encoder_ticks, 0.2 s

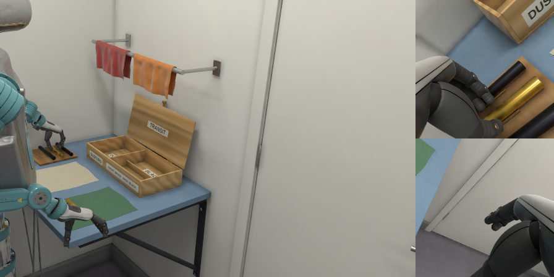R joints -40 -1 -9 126 -22 -38 20, 260 -194 851, 17 -2 -99, 98 -10 17, 96, tips 15 -12 123, 21 106 124, 4 106 125. L joints -15 76 -27 79 29 -6 58, 332 589 839, 4 1 -100, -97 -23 -4, 25, tips 15 -27 124, 21 -66 125, 4 -67 125. Torso joints 425. Base. Camera -52 -1382 1675, 49 80 -36, 87 -49 9
1588,2032,1945,3483,1796,1614,2279,96,15,-12,123,21,106,124,4,106,125,1874,2911,1737,2950,2379,1979,2709,25,15,-27,124,21,-66,125,4,-67,125,425,0,0,2048

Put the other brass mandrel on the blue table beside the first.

1589,2032,1945,3482,1796,1614,2279,96,15,-12,123,21,106,124,4,106,125,1914,2893,1699,2925,2384,1987,2693,25,15,-27,124,21,-67,125,4,-67,125,425,0,0,2048
